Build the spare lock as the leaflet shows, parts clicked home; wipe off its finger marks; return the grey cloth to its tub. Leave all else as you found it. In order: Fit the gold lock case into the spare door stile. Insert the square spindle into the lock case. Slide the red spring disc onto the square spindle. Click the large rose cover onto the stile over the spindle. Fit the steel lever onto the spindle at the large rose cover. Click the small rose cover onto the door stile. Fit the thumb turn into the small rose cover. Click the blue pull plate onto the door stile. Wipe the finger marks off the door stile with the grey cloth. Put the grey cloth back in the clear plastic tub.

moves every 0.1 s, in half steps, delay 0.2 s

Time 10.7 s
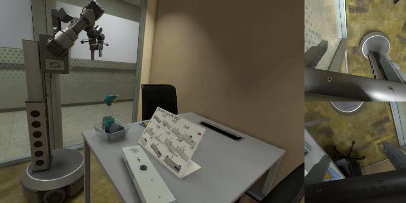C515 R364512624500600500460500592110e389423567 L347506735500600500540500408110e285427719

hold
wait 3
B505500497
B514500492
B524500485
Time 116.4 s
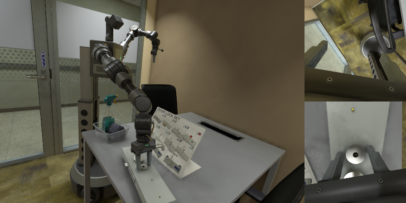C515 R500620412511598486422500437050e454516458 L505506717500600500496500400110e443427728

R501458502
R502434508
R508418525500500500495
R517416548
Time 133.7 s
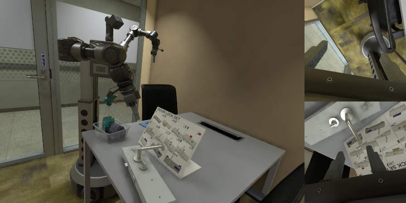C515 R487564430539592510481498598046e403496444 L505506716500600500496500400110e442427728

R504498503 B500500547
R503498505 L498502505 B500500558
R503498505 B500500567
L497500503 B500500573
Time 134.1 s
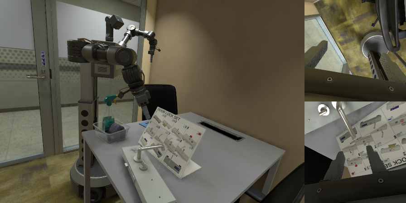C515 R502565439538592513473497596046e417496445 L495506725500600500504500400110e432427732

B500500576
R500500500 B500500577
B500500577
B500500573
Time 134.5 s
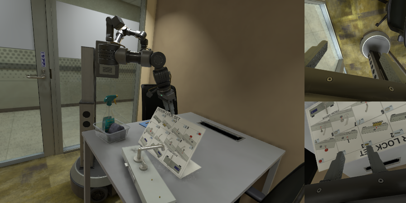C515 R534564465534592520454498589046e449496453 L467506744500600500525500403110e404427737

B500500566
B500500556
R498500496 B500500546
L502498496 B500500533
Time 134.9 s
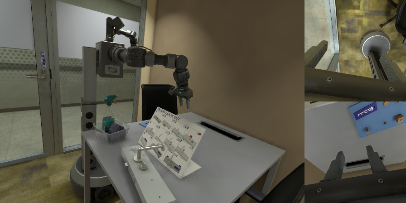C515 R560564498529592527436498577046e480496469 L436506757500600500545500411110e376427737

R498500496 B500500519
hold
R500500496 L504500498
hold
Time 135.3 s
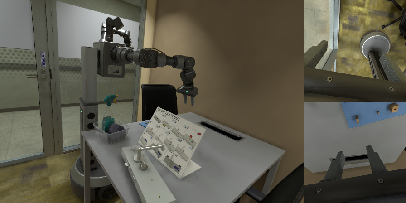C515 R570564516526592530428498570046e493496478 L420506760500600500554500416110e362427734

hold
hold
hold
R498508502502504502500
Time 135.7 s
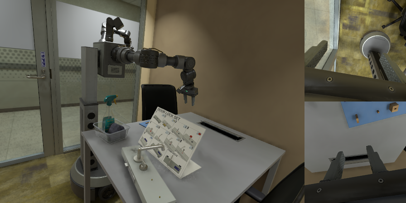C515 R570564515526592530428498570046e493496478 L420506760500600500554500416110e362427734

R496520504504510506500
R492538505505518512500
R489554507507526519500
R487570509508536525500
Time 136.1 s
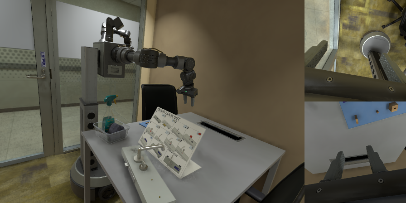C515 R570566516526592530431496572046e494496478 L420506760500600500554500416110e363427734

R483580511508542529500
R481584511508546531500
R481582509507546533500
R483578507505546535500
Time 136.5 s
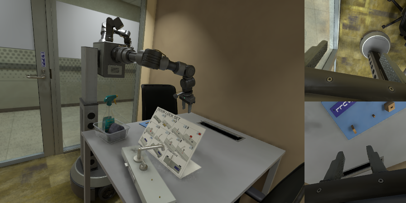C515 R567580518517594530451482585046e498497481 L420506760500600500554500416110e363427734

R484576505503548536500
R484572505499548536500
R484568503497548538500
R484564503495546538500
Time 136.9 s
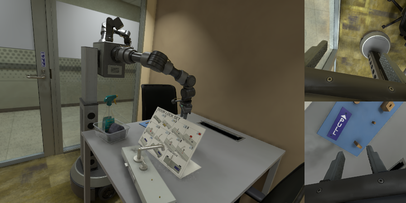C515 R563596519504595530488470595046e507499488 L420506760500600500554500416110e362427734

R484562501493546538500
R486556499491544537500e547542568
R486552497489544537500e546546574
R490542497487538533500
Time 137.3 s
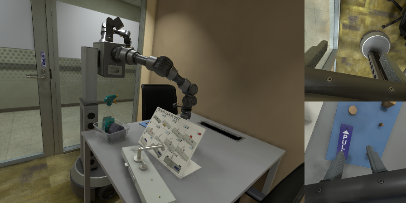C515 R560610520488595529528476593046e516506499 L420506760500600500554500416110e363427734

R490536497488532529500
R492524497490524521500
R494516500493516513500
R498506498495508508500
